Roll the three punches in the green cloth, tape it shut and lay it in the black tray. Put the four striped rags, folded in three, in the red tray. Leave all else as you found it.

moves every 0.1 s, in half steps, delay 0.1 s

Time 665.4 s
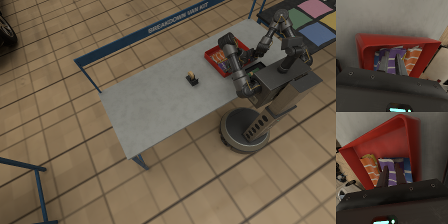C563 R658839563473582551538557427018e695737564 L603839534473582550462443573018e586734507

R502498496496498498500 L502498496499500498500
R504496495493498497500 L505496492493500497500
R505496492492498495500 L507496488490498495500
R503496491488498493500 L507498486486496493500
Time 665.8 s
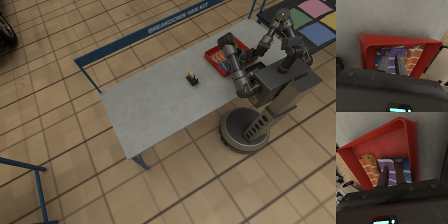C563 R659839562474584548540554426018e697737565 L604839533474584548461445574018e585734506

R502496489483496492500 L508496483485496491500
R506494491482496490500 L508494483485498491500
R506490491485498491500 L507490486485498491500
R506486491487498491500 L507486488486498493500
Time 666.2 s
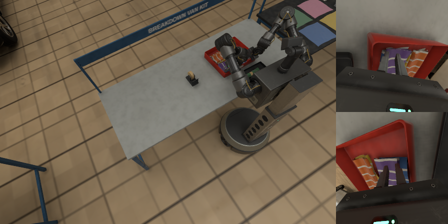C563 R660838560479590538545543422018e705736568 L606838530479590538456456578018e579732503

R503482491488498493500 L505482490488498493500
R503478491 L505478490492500495500e493476481
R505476492496500498500 L506476491
R505472492 L505472492
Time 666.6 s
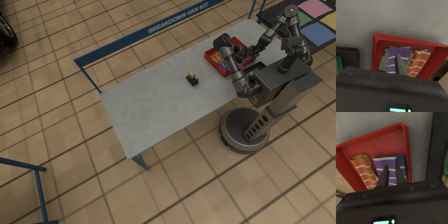C563 R661834558482593532547536420018e710733567 L607834528482593532454464581018e576728498

R503468493 L505470492
R504472495 L501472494
R502478496 L501478497
R502488499 L502488499
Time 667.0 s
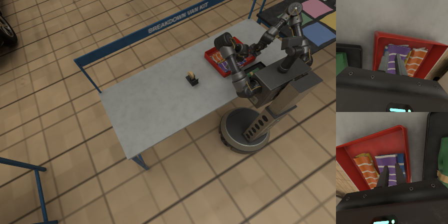C563 R662828557483593531547536419018e712728565 L608828526482593532454464581018e576723495

R500496500 L500496500
hold
hold
R502488499501502502540 L499488498500500500540
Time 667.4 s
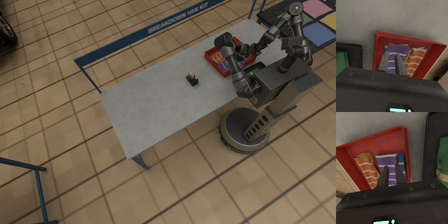C563 R662827557483593531547536419018e713726565 L608827526482593532454464581018e576722494

R504476500499502503540e518478488 L498474497500500500540
R509460499501502502540 L496460493500500500540
R511450498501500502540 L493452490501500502540
R512446497501500502531 L492446488501500502534
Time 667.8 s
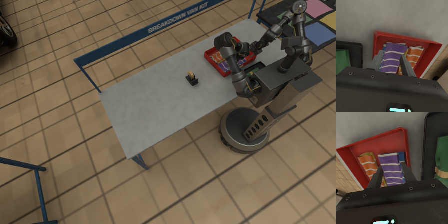C563 R663821557482593532546537419057e716722563 L607821525482593532454464581054e575718490

R516448499 L490448488501502502500
R517450501503502501500 L489448486501502502500e491464449
R519450500504502502500 L486450485503500501500e491464446
R521450499 L485450484504500502500e489470445
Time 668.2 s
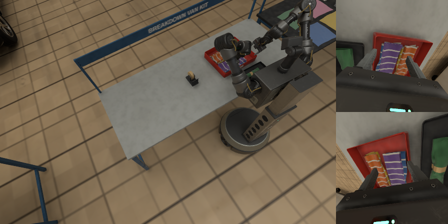C563 R666810557481592533545538419080e725716558 L605810523481593533455462581081e573711480

R523450499503502501500 L485450481504502502500e487474447
R524450501506502501500 L483450480504502502500e485476443
R526450500 L480450480504500502500e484478441
R529452500504500502500 L479452478504500502500e484482439
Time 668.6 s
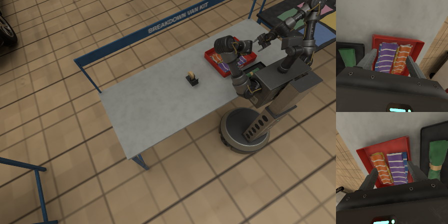C563 R671800557480591536543541420080e734710553 L601799519480591536456459580081e570705468

R532452501505502504500 L478452476505502504500
R534452502507502503500 L475452476505502504500
R533454500507502503500 L474454474507502503500
R535454499507502503500 L471454473507502503500
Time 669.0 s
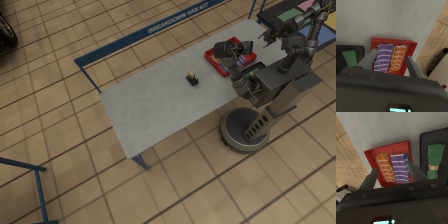C563 R678789557478589540542545421080e746706548 L597789514479589539458455579081e566702455

R536456501507502503500e557490466 L471456473507502503500
R532464501506502501500 L478466476505500504500
R524474501504502502500 L484476482
R513488501 L490486492501500502500
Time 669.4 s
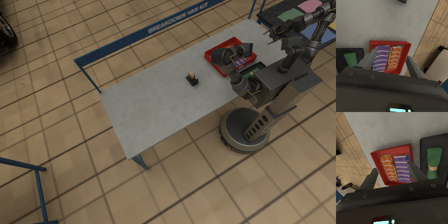C563 R685781557477587544540549423080e758704541 L591781508477587544460451577081e562701441

hold
hold
R500500500
R500500500500500500460 L501502502500500500460
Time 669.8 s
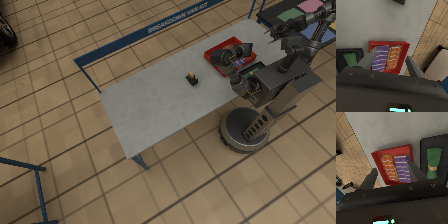C563 R686780557477587544539550423080e760705540 L590780508477587544460450577081e561701439

R491504508499498498460 L501506513500500500460
R478512521498498497460 L500510529497498499460
R463520535497498495460 L498520549496498498460e509504551
R455526545495498496471 L499526565495500496472e510508563
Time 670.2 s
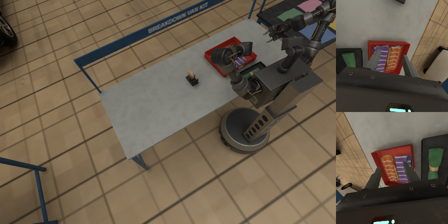C563 R683781560477587543541549423052e758705542 L591781511477587543459451577051e562702442

R454528546493498497500 L500528567495500496500e508514568
R454528544494500499500 L502528565494500499500
R456528543496500498500 L501528564494500499500
R458530542496500498500 L500530562495498496500
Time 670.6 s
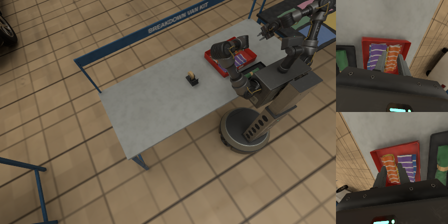C563 R673787569479590539542544421030e747709550 L591787526479590539458456579030e563704456

R457530540494500499500e457520525 L497530559495498496500
R458530539494498499500 L499530558496500498500
R460530538496498498500 L500530555496500498500
R462532534496500498500 L500532555496500498500
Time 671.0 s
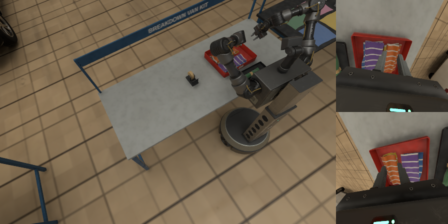C563 R664794578481592535544540419030e737713556 L590794538481592535457460581030e565709469

R462534534495500496500 L499534553495500496500
R462534534493500497500 L498534552495500496500e512524545
R464534533494500499500 L497534547496500498500
R467534531496500498500 L499534546496500498500
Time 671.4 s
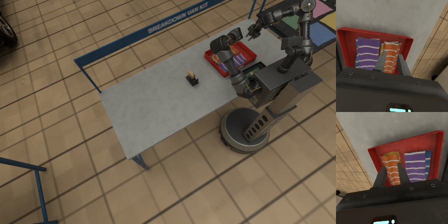C563 R656801585483594531545535418030e728719561 L589801549483594531455465582030e567715479

R467534531496500498500 L499536546496500498500
R465536530496500498500 L494538547495500496500
R465540530494500499500e456526509 L494540547495500496500
R466540529494500499500e456526509 L495540548496500498500
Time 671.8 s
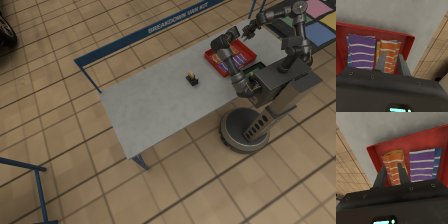C563 R649809591485595528546531417030e719725565 L589809559485595527455469583030e569722489

R468538528496500498500 L498542544494502499500
R468540528496500498500 L499542543494502499500
R471542526495502496500 L495544541496500498500
R472542523494502499500 L495544537496500498500
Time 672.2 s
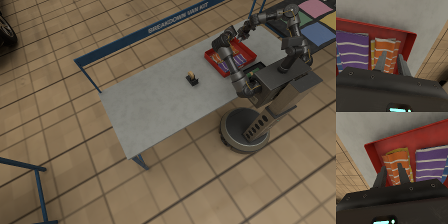C563 R642817597487596524546527415030e709731566 L588818569487596523455473585030e573729498

R477540520496500498500 L496542531496500498500
R482540516496500498500 L497542525496500498500
R486538511 L499538520498500497500
R489536509497500499500 L499536513499500498500e508524516
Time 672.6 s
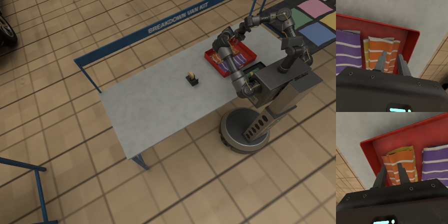C563 R637826601489597520546523414030e701738568 L587827575489597520454477586030e576738505

R494532506 L498536508497500499500e509522513
R498532504497500499500 L499534506
R499526503 L499526503499500498500
R498520501 L498518501
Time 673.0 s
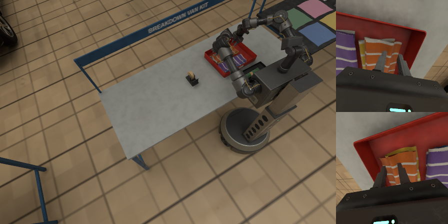C563 R636833603490598518546521414030e698744569 L587834577489598519454479586030e577743508

L499510498
hold
hold
hold
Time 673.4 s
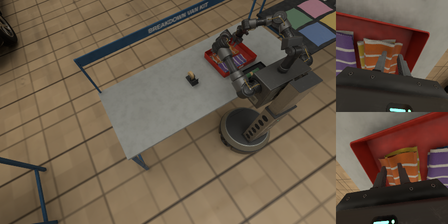C563 R636835603490598519546521414030e698746570 L587836577490598518454479586030e577745508

hold
R500500500
R498502501499500498494 L498502501500500500494
R498506504 L498504504497500499500
R494510509496498498500 L497510507496498498500
R491514513494498499500 L497514507495498496500
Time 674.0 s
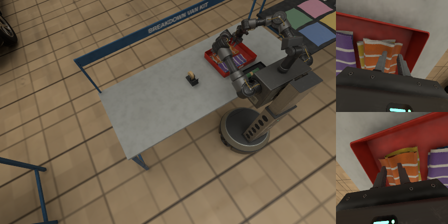C563 R636835603491598518546520414026e697746569 L587837577490598518454480586024e577745509

R491516513493498497500 L497516507493498497500
R495516510495498496500 L498516504492498495500e506528513
R495514508495498496500 L499514503e499528510
R498516504e488522500 L498512501e494522506
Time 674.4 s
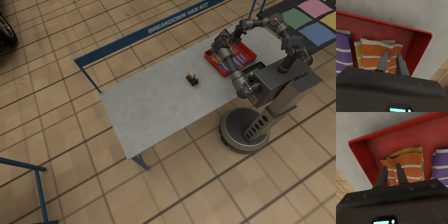C563 R634838606492599514548516414024e692750569 L586840578493599513452485586024e579750511

R498516501e496522505 L498512501500500500500
R500512500500500500500 L498510501
R500510500 L500508500
R500508500 L500506500
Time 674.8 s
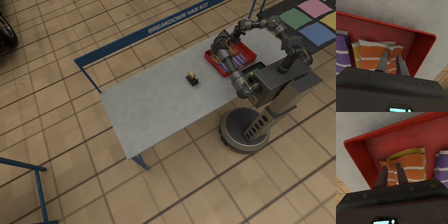C563 R634842606493599512549514414024e691754569 L586843579493599512452486586024e578753512

hold
R500502500 L500502500
hold
hold
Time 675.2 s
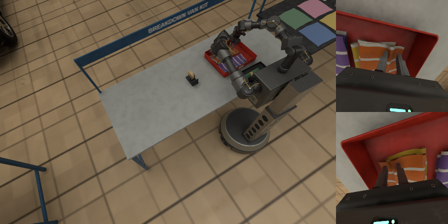C563 R634843606493599512549514414024e691755569 L586844579493599512452486586024e578754512

hold
R501500497500500500497 L501500497500500500497
L501500497500500500496
R503500498 L501500497
R502500496500500500497 L502500496500500500497
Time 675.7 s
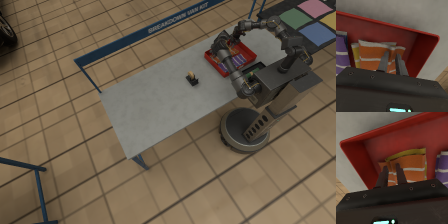C563 R634843606493599512549514414021e691755569 L586844578493599512452486586020e578754512

hold
R501500497500500500497 L503500498500500500497
R502500496 L502500496
R502500496500500500497 L502500496500500500497
